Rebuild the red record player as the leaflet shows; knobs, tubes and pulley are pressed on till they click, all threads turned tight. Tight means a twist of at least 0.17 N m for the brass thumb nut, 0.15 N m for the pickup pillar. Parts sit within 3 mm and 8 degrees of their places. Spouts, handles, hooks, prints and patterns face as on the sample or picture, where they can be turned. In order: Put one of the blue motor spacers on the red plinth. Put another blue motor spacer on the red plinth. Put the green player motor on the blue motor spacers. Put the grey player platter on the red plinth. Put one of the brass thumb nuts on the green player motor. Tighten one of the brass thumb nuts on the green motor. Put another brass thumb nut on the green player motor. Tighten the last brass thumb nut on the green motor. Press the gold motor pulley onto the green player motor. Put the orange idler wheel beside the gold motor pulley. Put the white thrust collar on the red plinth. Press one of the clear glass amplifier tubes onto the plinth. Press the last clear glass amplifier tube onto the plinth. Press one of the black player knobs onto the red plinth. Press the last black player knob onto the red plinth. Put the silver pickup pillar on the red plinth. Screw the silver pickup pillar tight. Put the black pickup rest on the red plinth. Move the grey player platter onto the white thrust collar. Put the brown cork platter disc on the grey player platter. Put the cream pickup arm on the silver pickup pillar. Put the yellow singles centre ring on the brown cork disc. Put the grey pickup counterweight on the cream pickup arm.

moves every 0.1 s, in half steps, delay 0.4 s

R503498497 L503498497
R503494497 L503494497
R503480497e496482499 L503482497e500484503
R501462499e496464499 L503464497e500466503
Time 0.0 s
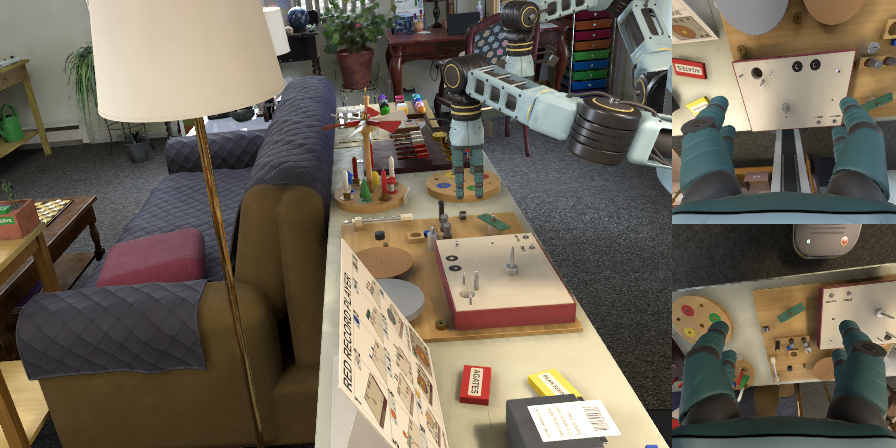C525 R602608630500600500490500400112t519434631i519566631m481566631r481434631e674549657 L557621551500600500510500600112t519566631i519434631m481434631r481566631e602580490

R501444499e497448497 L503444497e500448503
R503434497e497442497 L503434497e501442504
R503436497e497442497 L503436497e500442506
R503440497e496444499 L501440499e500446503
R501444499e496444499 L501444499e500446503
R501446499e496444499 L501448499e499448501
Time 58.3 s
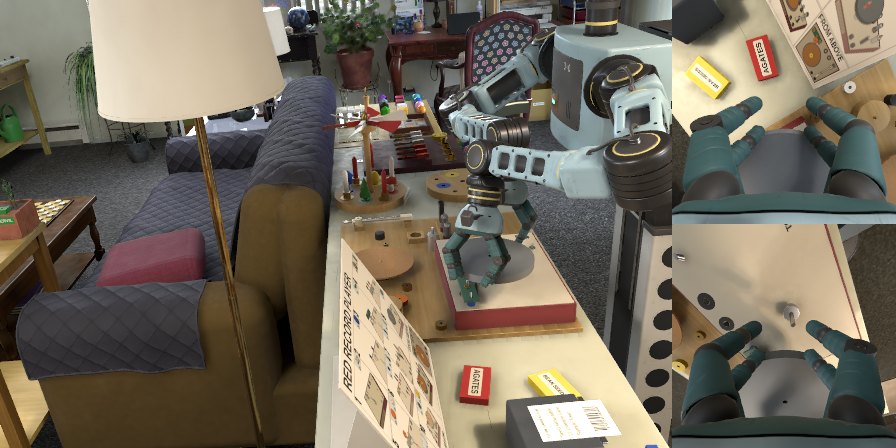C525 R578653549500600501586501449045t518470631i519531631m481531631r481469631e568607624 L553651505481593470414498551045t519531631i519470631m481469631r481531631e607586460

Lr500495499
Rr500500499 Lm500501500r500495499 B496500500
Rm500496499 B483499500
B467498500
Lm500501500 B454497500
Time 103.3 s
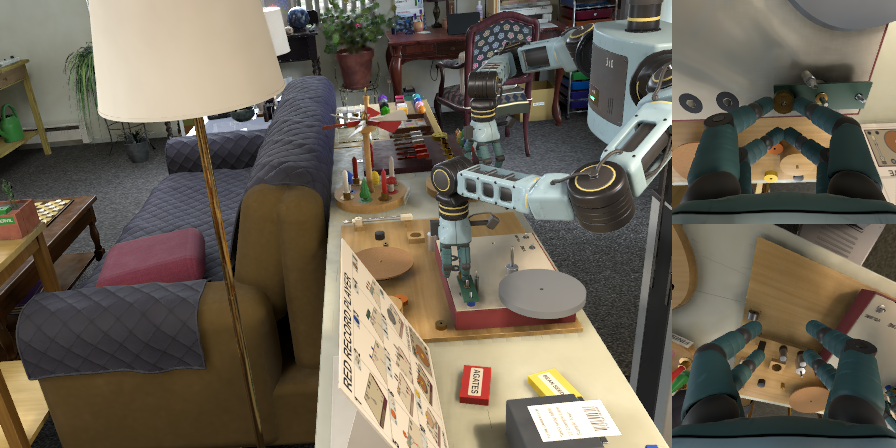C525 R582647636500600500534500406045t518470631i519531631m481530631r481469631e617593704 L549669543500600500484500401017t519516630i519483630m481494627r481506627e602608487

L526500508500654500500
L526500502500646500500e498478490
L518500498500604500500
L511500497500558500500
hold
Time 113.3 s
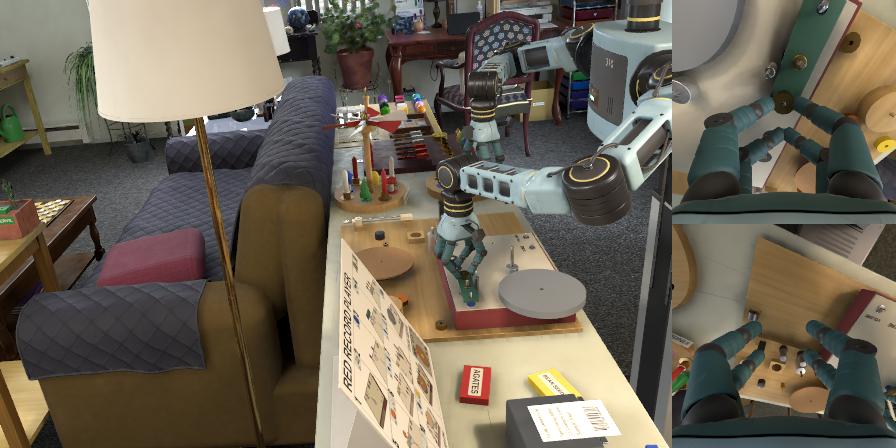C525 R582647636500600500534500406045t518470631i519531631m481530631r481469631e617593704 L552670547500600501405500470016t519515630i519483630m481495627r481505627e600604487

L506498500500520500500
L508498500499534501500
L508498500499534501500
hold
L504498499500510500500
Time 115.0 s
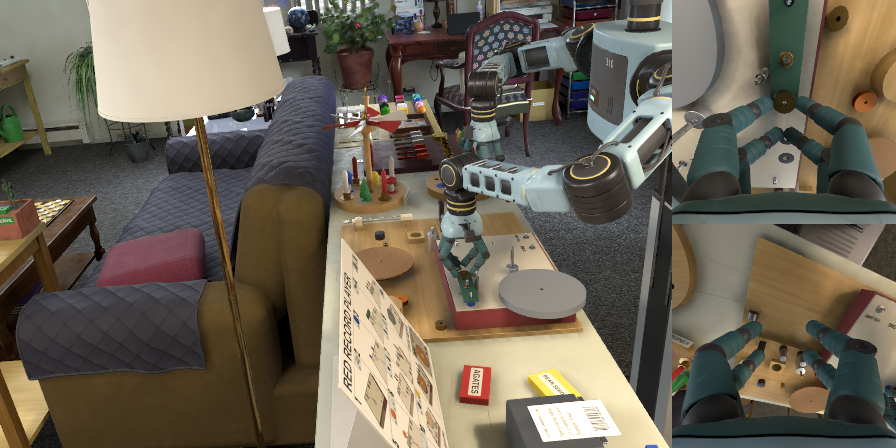C525 R582647636500600500534500406045t518470631i519531631m481530631r481469631e617593704 L554669547500600500400500497022t519519630i519481631m481492627r481508627e600603487

L535468478500402500500m500497501r500503501
L536488477499398499500r500502500
L536496477499396499500
L536500477499398499500r500501500
L535500478500402500500
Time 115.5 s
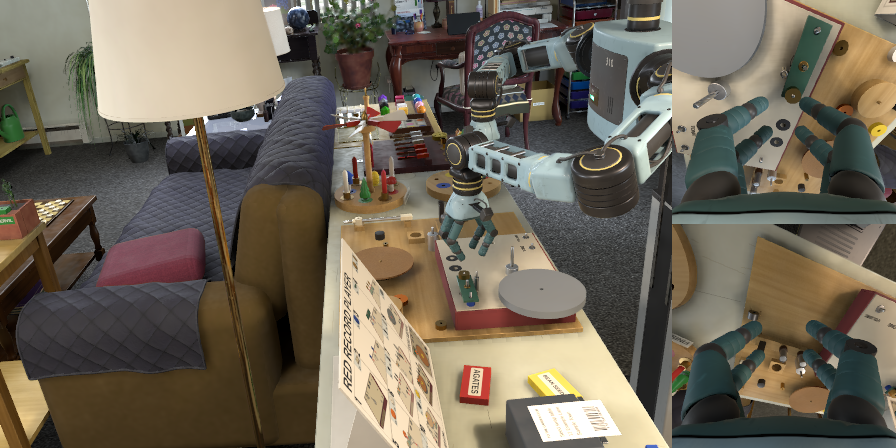C525 R582647636500600500534500406045t518470631i519531631m481530631r481469631e617593704 L557657545499600501407500464031t519523631i519476631m481479630r481521631e601599483

L528500482500420500500
L521500487501438499500
L513498493501464499500m500499500
hold
hold
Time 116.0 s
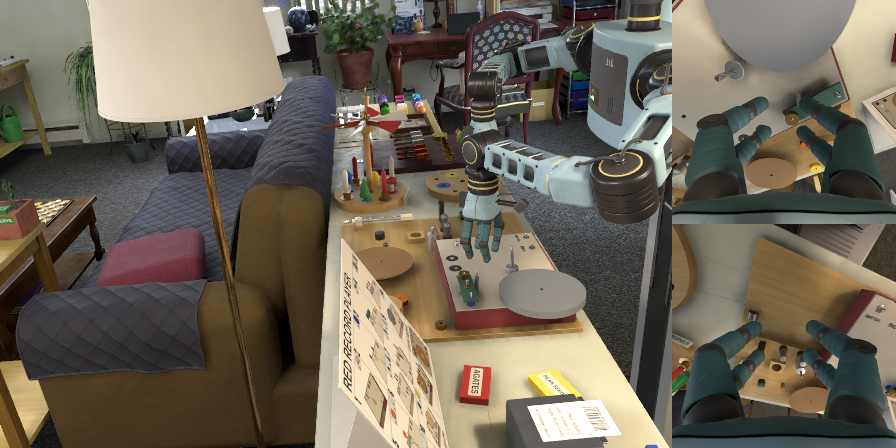C525 R582647636500600500534500406045t518470631i519531631m481530631r481469631e617593704 L564656541499600500453499412031t518523631i519476631m481478631r481523631e607600478

hold
hold
B503502500
B512506500
B526512501
B538518501
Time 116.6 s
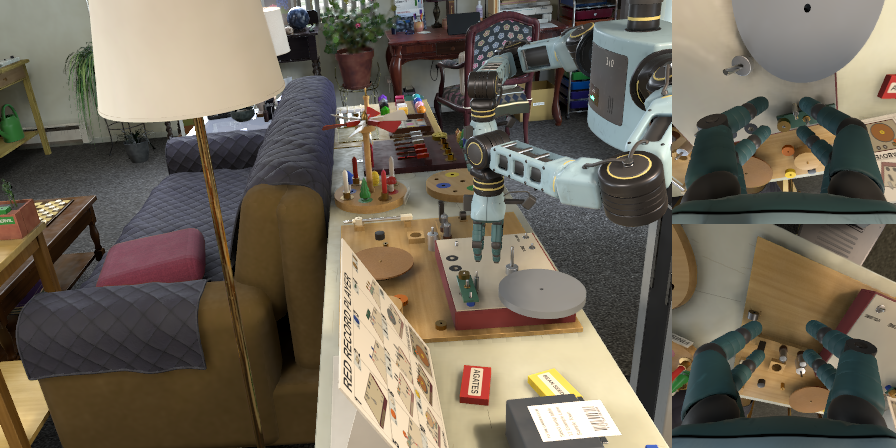C525 R582647636500600500534500406045t518470631i519531631m481530631r481469631e617593704 L566656539500600500473500404031t518523631i519476631m481477631r481523631e609600476

B546522501
B549523501
B548522501
B541519501
B530515500
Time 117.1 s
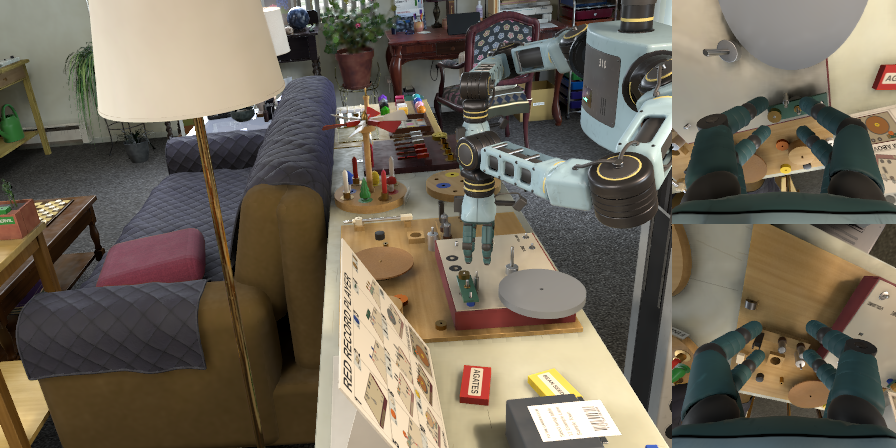C525 R574647632499600500534500406045t518470631i519531631m481530631r481469631e608593699 L558656535500600500473500404031t518523631i519476631m481477631r481523631e600600472

B517508500
hold
hold
hold
hold
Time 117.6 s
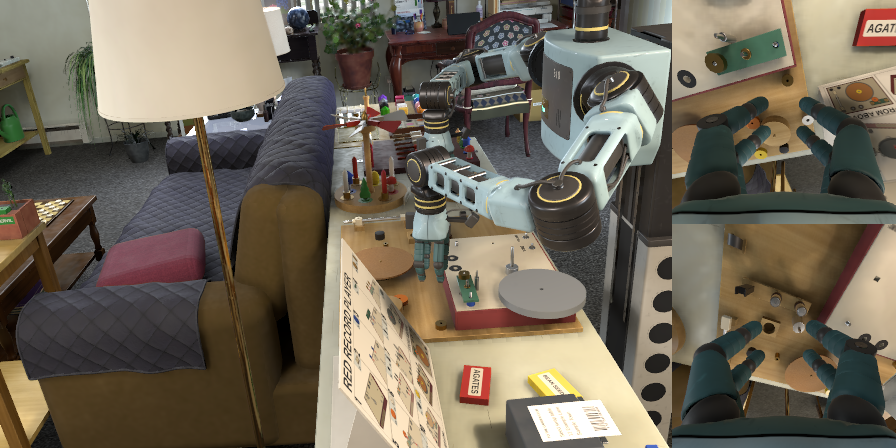C525 R550648620500600501535500406045t518470631i519531631m481530631r481469631e586593689 L534657524500600500473501404031t518523631i519476631m481477631r481523631e579600461

hold
hold
hold
hold
hold
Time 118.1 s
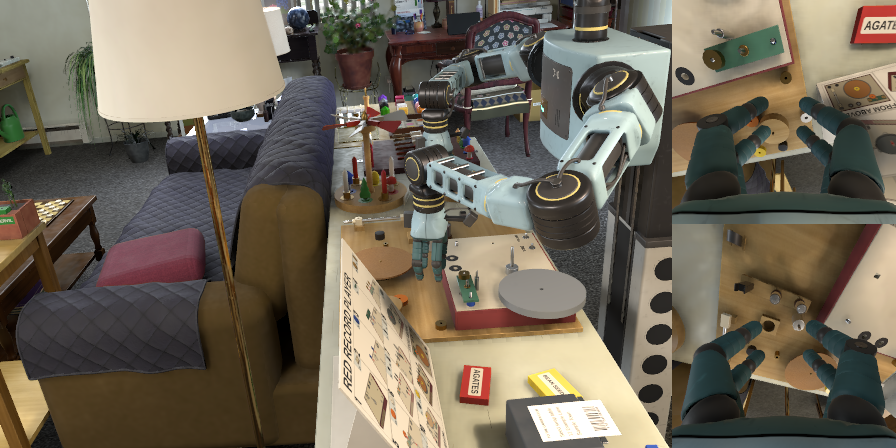C525 R550647621500600500535500406045t518470631i519531631m481530631r481469631e584593688 L534656524500600500473500404031t518523631i519476631m481477631r481523631e577600460

hold
hold
L501516499
L503536497500498500500
L503562497
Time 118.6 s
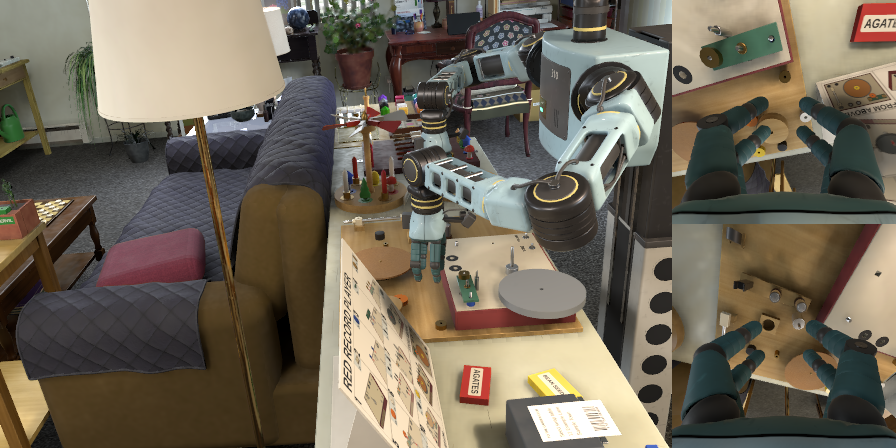C525 R549647620500600500535500406045t518470631i519531631m481530631r481469631e584593688 L534656524500600500473500404031t518523631i519476631m481477631r481523631e577600460

L503580497
L501586499
L501582499
L503570500
L503556500
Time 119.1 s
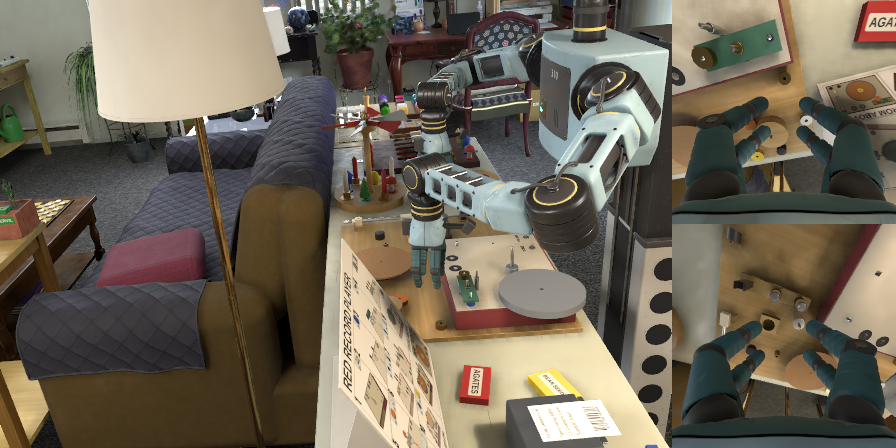C525 R549647620500600500535500406045t518470631i519531631m481530631r481469631e584593688 L534661523500600500474500404031t518523631i519476631m481477631r481523631e578602461

L503534500
L503516500
hold
hold
hold
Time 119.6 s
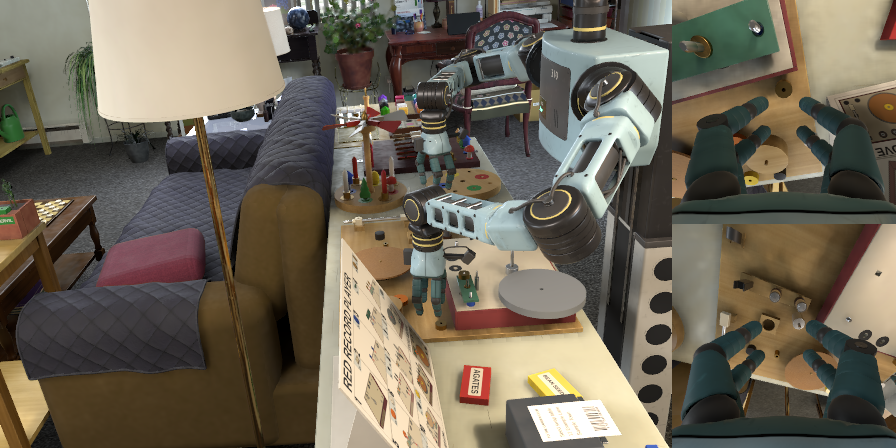C525 R549647620500600500535500406045t518470631i519531631m481530631r481469631e584593688 L534677523501600500474500403031t518523631i519476631m481477631r481523631e579607463

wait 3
L503514500
L503530500499500501500
L503540500
L503538500t500494500i500505500m500505500r500495500
L503528500t500497500i500502500m500501500r500499500
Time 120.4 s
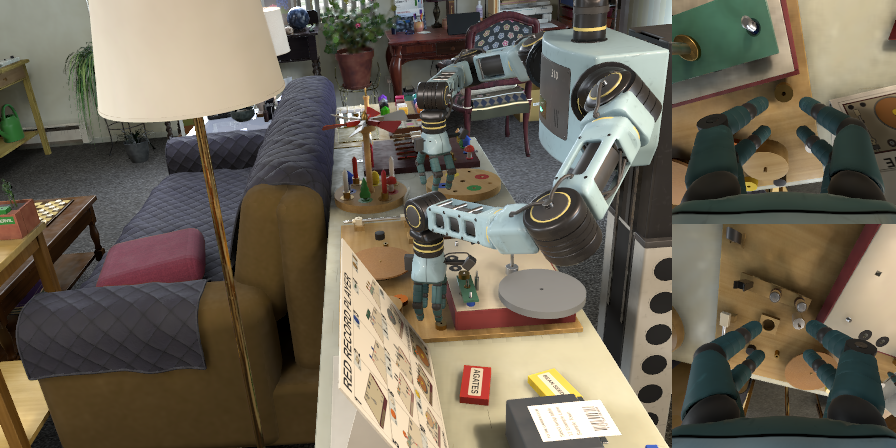C525 R549647620500600500535500406045t518470631i519531631m481530631r481469631e584593688 L534679523500600500474500403031t518523631i519476631m481477631r481523631e579608463

Lt500495499i500507499m500507499r500493499
L501506501t500495500i500504500m500504500r500496500
L503502500i500504500
Lt500501501i500499501m500503501r500497501
Lt500502500i500499500m500504501r500496501
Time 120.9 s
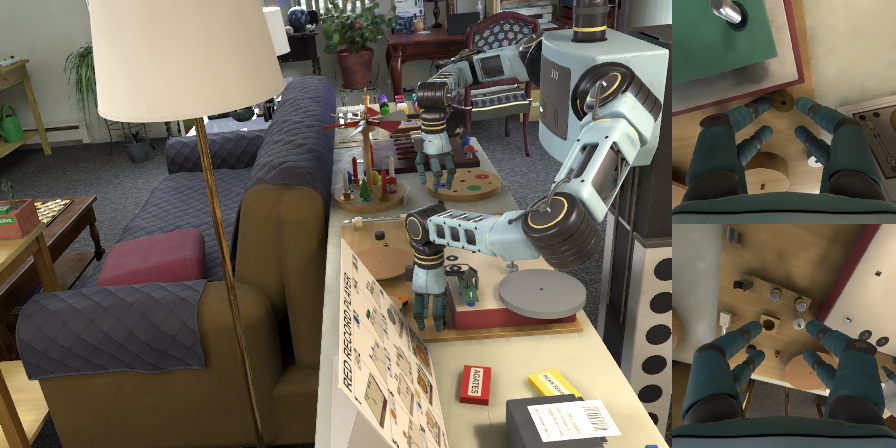C525 R549647620500600500535500406045t518470631i519531631m481530631r481469631e584593688 L534686523500600500474500403025t518520631i519479631m481479631r481520631e579610465

L501502499m500504500r500496500
Lt500495499i500505499m500503499r500497499
Lt500491498i500510497m500507497r500494497
Li500510497m500507497r500494497
L503488500i500510497m500506498r500495498
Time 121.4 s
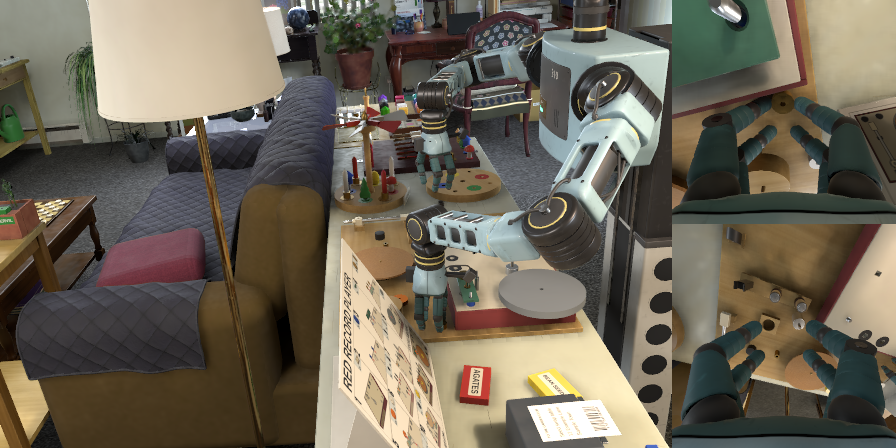C525 R549647620500600500535500406045t518470631i519531631m481530631r481469631e584593688 L534686523500600500474500403022t518518631i519480631m481485631r481515631e579611465

L501466501t500493498i500511497r500497499
L507428501500502500500
L513388501500506500500i500510497
L537374502500516500500
L569384503501532499500e516450463
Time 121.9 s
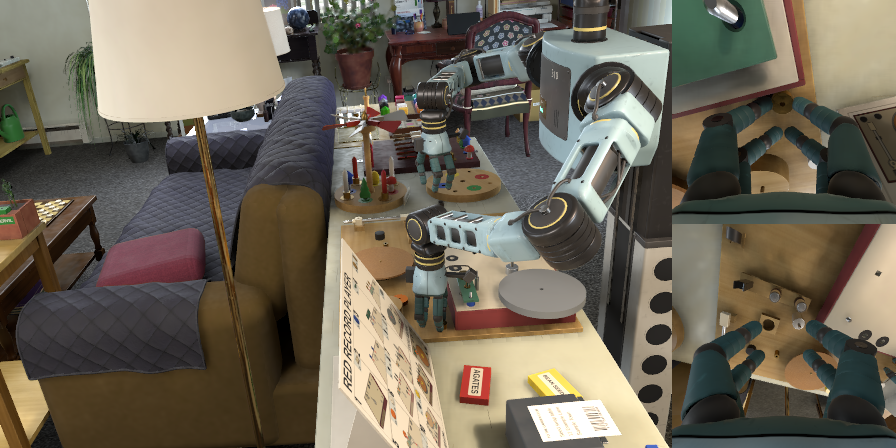C525 R549647620500600500535500406045t518470631i519531631m481530631r481469631e584593688 L534686523500600500474499403018t518516631i519481631m481492629r481508628e579611465

L586424505501540499500
L582472504500538497500
L558504503500528497500
L533512501
L514508500
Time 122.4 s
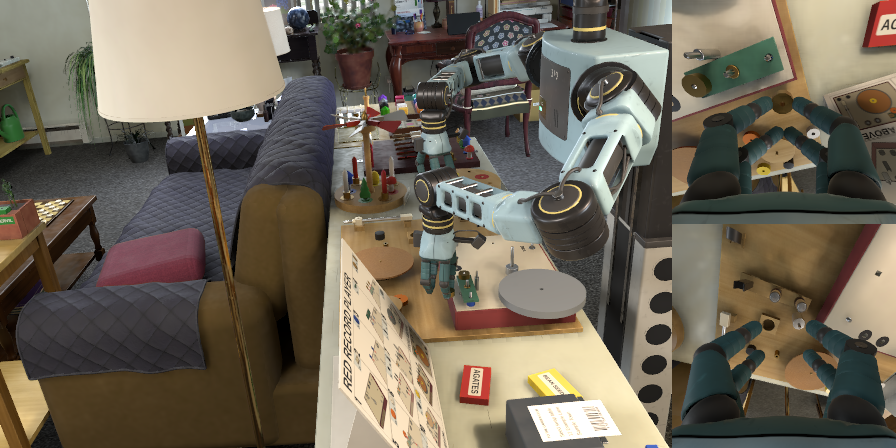C525 R549647620500600500535500406045t518470631i519531631m481530631r481469631e584593688 L540665524499600500464500407018t518515631i519481631m481492629r481507628e580604460

hold
hold
hold
hold
hold
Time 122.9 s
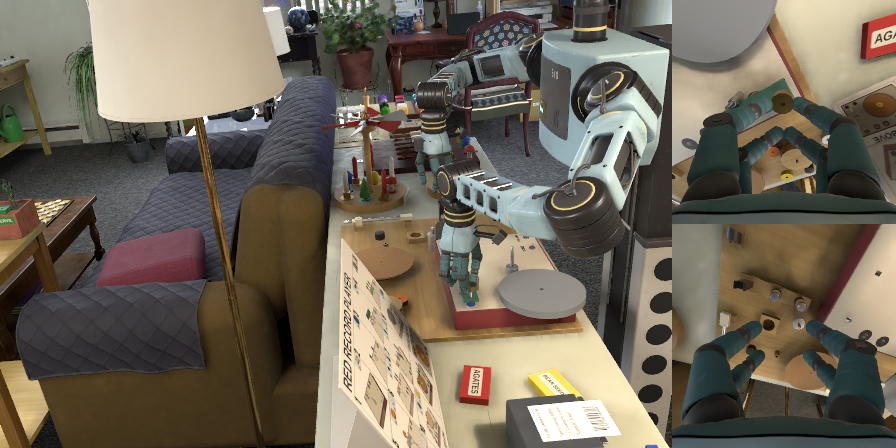C525 R549647620500600500535500406045t518470631i519531631m481530631r481469631e584593688 L549665524500600500450500413018t518515631i519481631m481492629r481507628e584601456

hold
L501502501
L503506503500502503500
L504510501
L504512501
L503512500
L503512500
L503512500
L503512500
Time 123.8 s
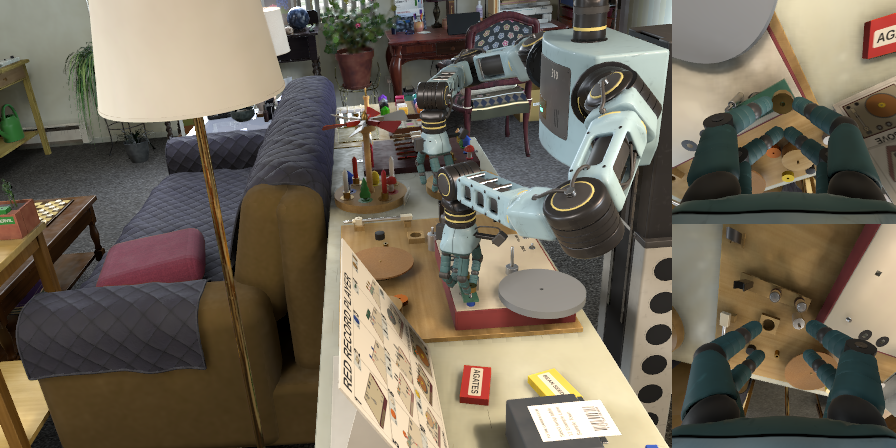C525 R549647620500600500535500406045t518470631i519531631m481530631r481469631e584593688 L549665524500600500450500414018t518515631i519481631m481492629r481507628e584602456

L501512499
L501510499
L500510500
L503498500
hold
